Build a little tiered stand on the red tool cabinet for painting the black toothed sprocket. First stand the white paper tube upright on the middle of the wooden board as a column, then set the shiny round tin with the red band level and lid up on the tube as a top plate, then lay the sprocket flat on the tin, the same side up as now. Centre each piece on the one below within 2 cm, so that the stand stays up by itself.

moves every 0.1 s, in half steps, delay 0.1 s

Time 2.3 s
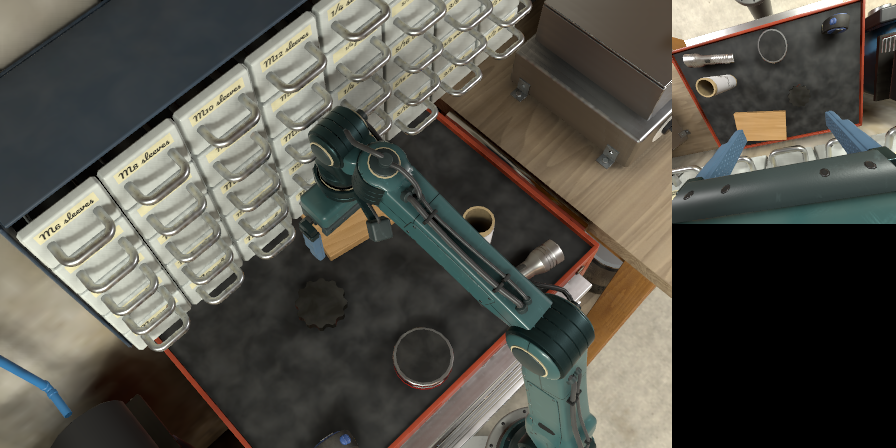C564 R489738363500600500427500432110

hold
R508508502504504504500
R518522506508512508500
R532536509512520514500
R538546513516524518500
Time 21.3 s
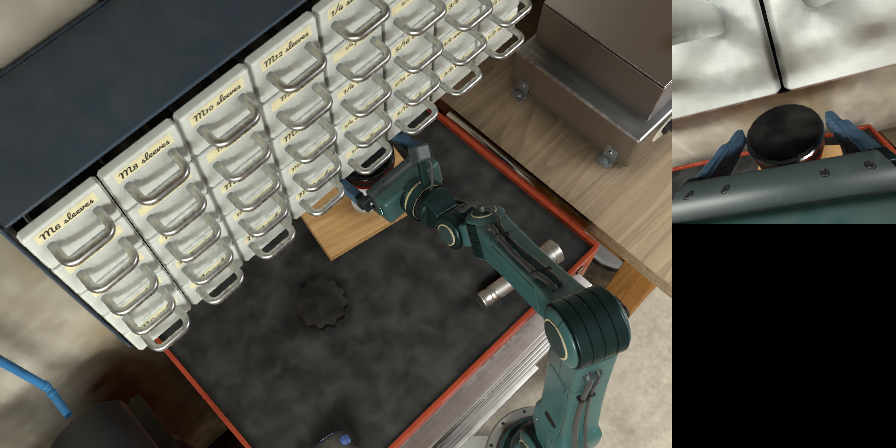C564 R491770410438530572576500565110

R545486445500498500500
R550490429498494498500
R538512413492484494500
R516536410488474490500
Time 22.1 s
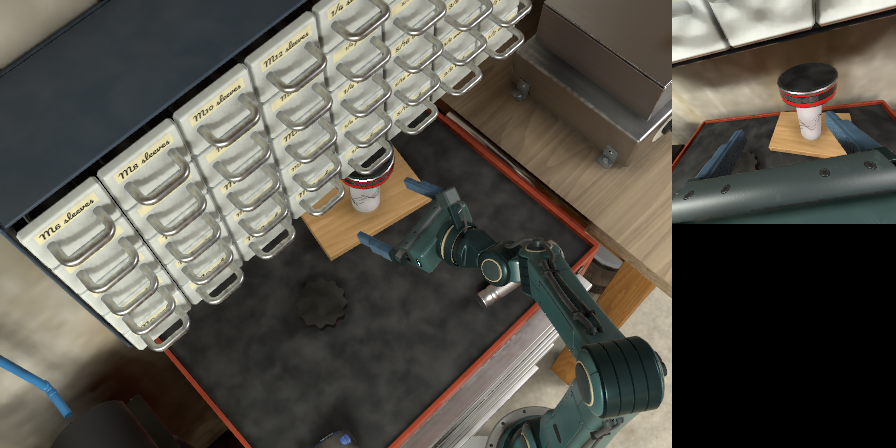C564 R499776385427540555560501580110

R461558455494458498500
R455560457496460500500
R449564455498458500500
R447568453500458502500
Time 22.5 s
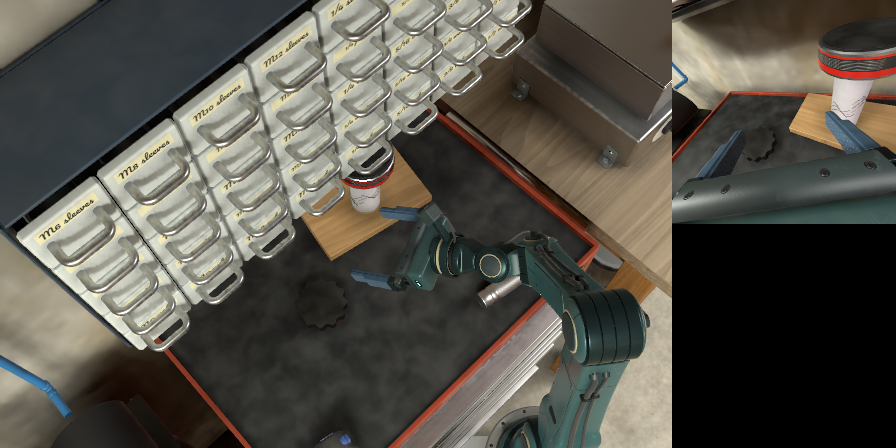C564 R492787376416544532537503593110

R447572451502460506500
R447574451504464508500
R455564457504470508500
R467548467504478508500
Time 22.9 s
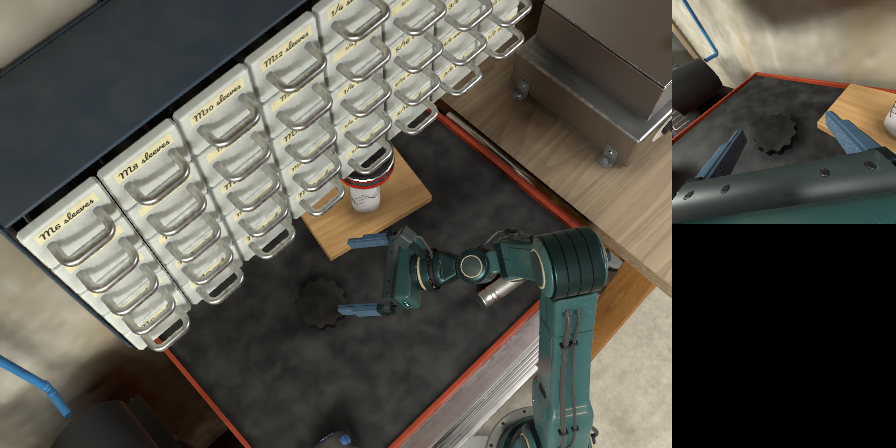C564 R481801367409541509511502599110

R479530481504488506500
R490518488502494502500
hold
hold
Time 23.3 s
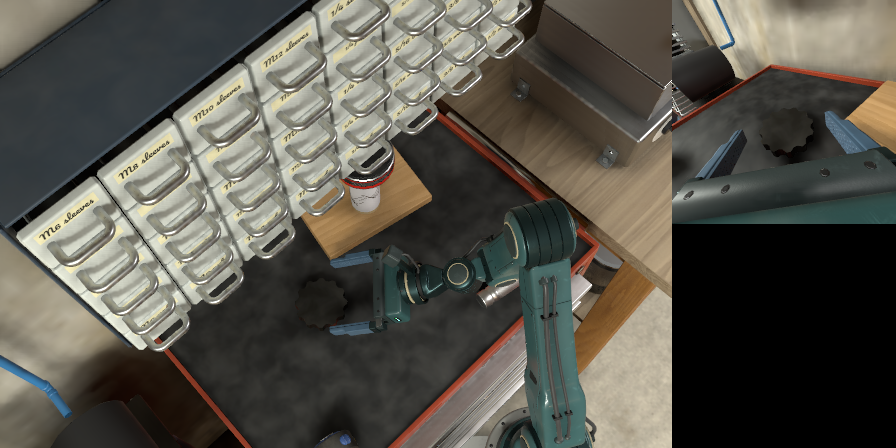C564 R477808362407537500500500600110

hold
R486512500
R474524501
R468532501
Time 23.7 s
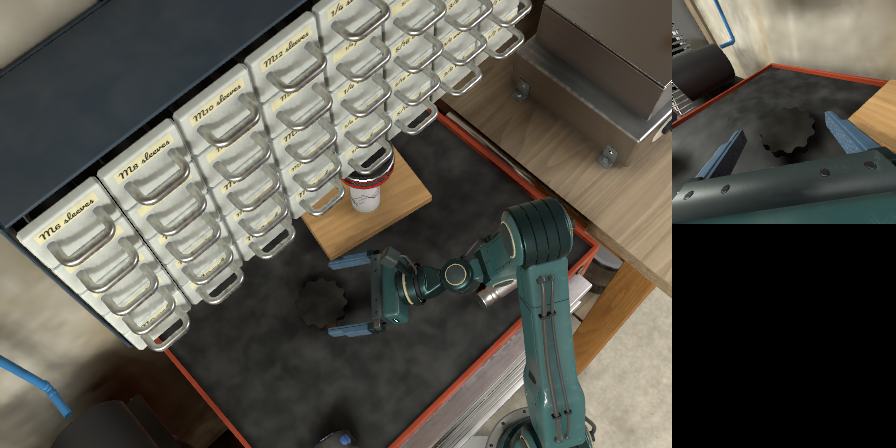C564 R476808362407538500500500600110

R474526501
R482520500
R488514500500500500460
R492508500500500500460
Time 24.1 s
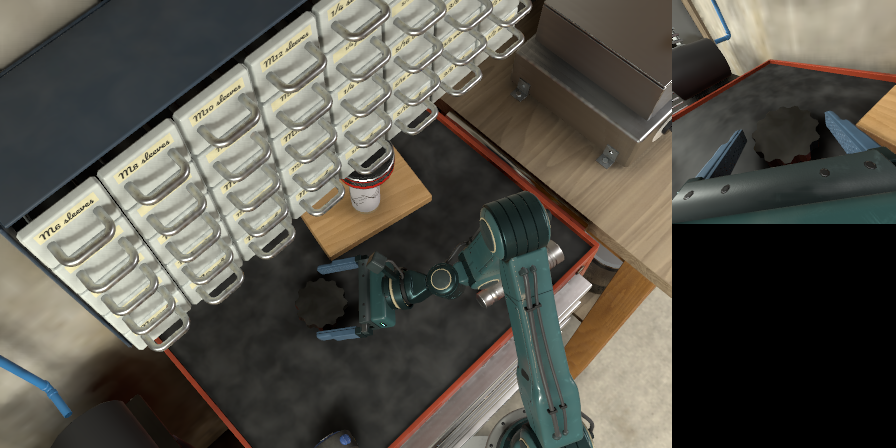C564 R470814362407538500500500600110

R494504500500500500460
R498502500500500500460
R500502500500500500490
R500502500500500500490
R500502500500500500490
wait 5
R500484500
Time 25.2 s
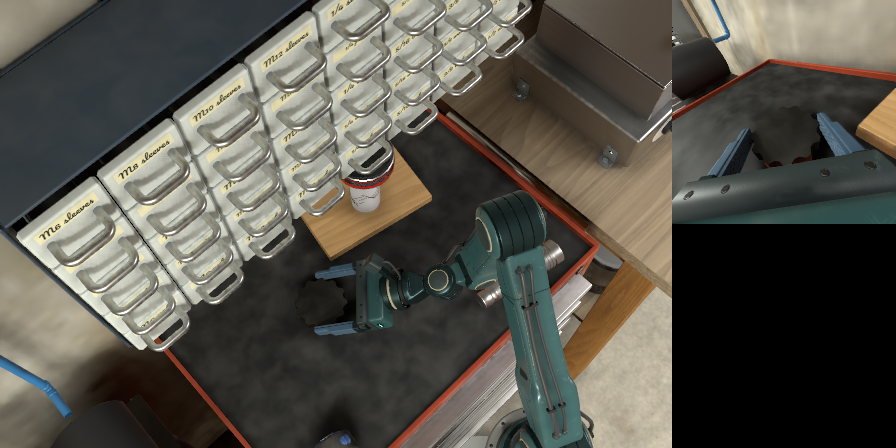C564 R469815362407538500500500600089

R502464500
R506432504500506500500
R512412508500512500500
R522394513500520502500
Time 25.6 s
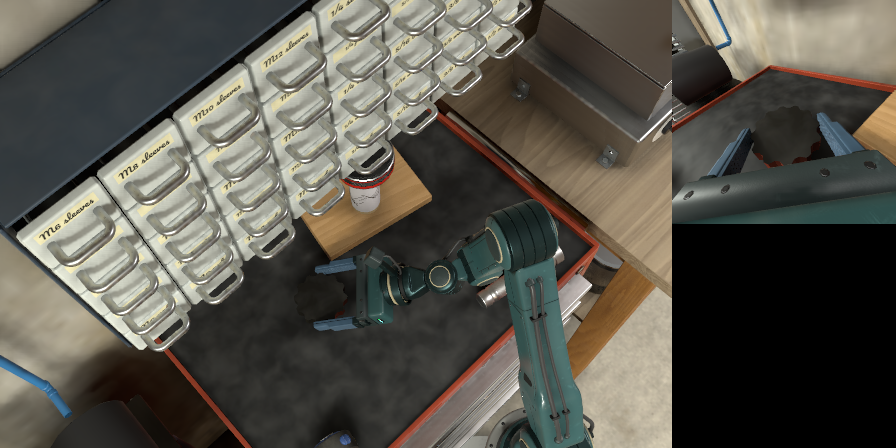C564 R470806362408538502502500600089

R529388519500524502500
R537382521500528502500
R539382523500528500500
R545386529502530500500
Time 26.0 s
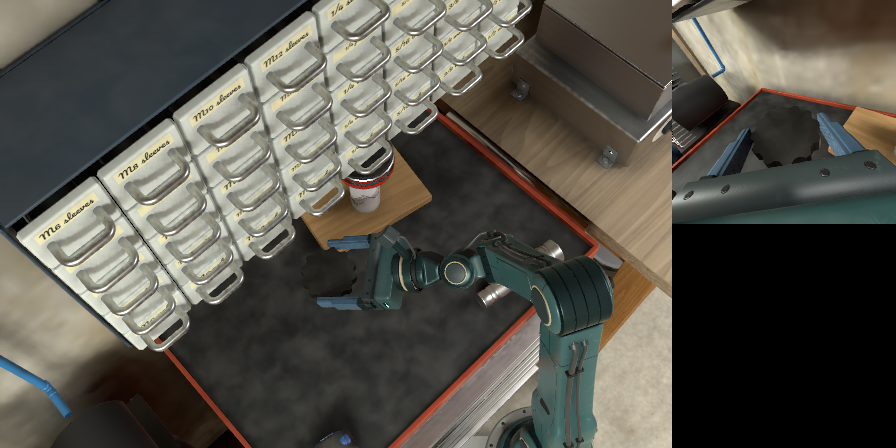C564 R476785366409538517518500598089

R547390537502532500500
R553402547500538502500
R555414555500540502500
R554438567500542502500
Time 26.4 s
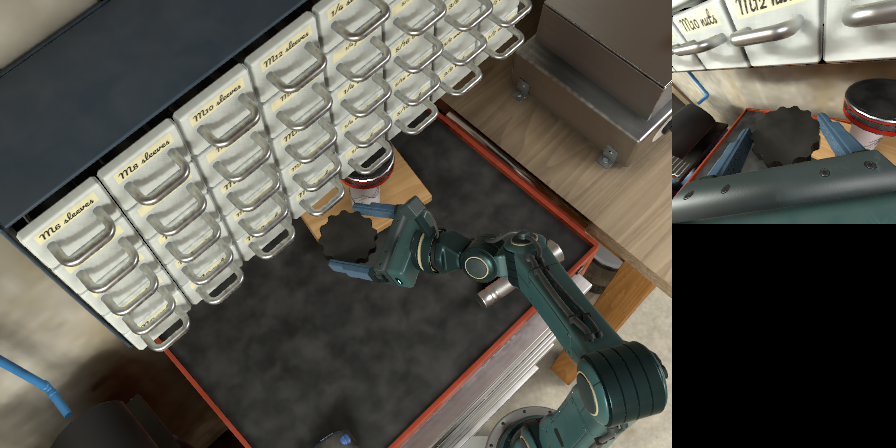C564 R486765373415538537540500592089

R550460579502542500500
R537486597500540500500
R521502607500534500500
R503514610500526500500
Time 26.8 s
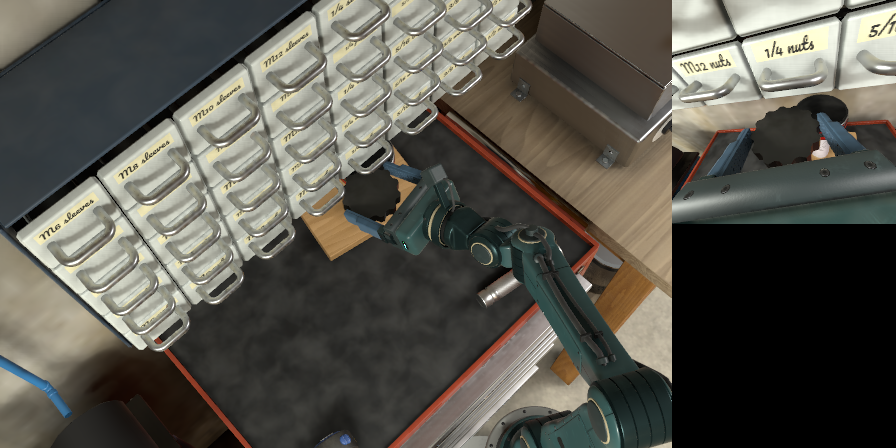C564 R494758389428538558563500578089

R489518598502518500500
R482518575502512500500
R483516550
R489510530500504500500
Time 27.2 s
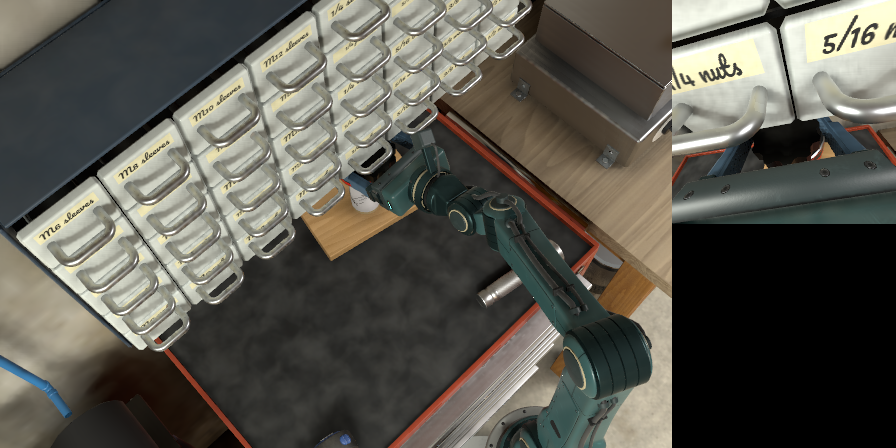C564 R492761407435538566572500570089

R492506516
R496502506
R498500502
hold
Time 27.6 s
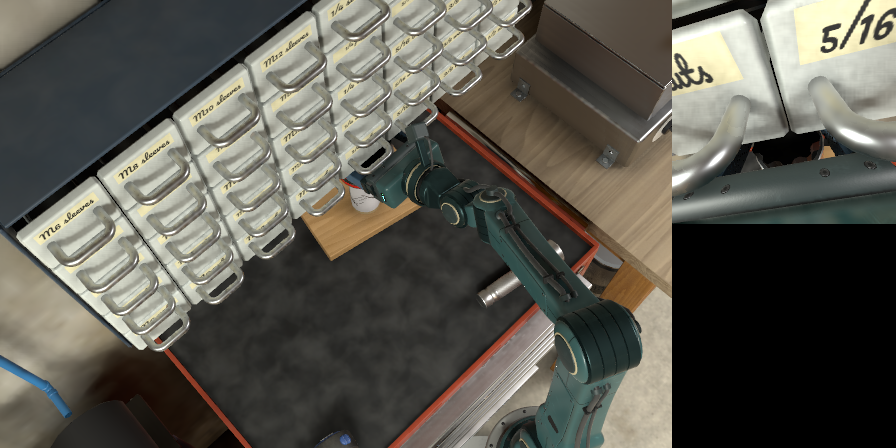C564 R491763410436538567572500569089

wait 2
R500504500
R498508500
R498512500
R498510500500500500521
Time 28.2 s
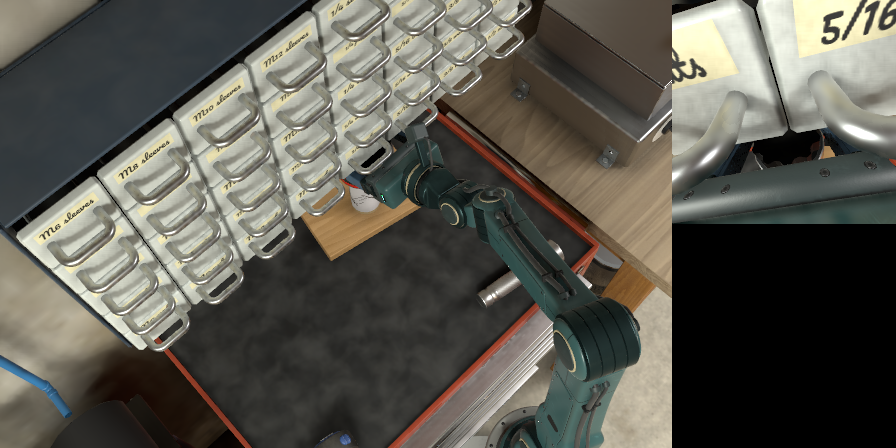C564 R491764410436538567572500569089

hold
hold
hold
hold
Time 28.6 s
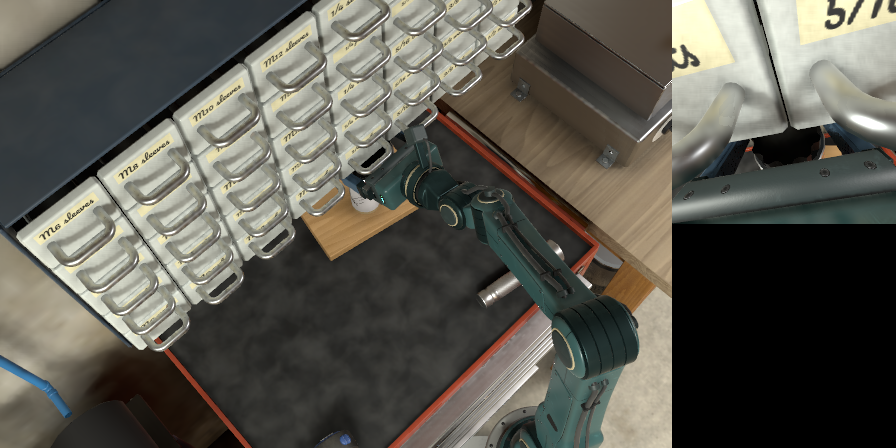C564 R491765410436538567572500569110

hold
R500502500
hold
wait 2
R516494486
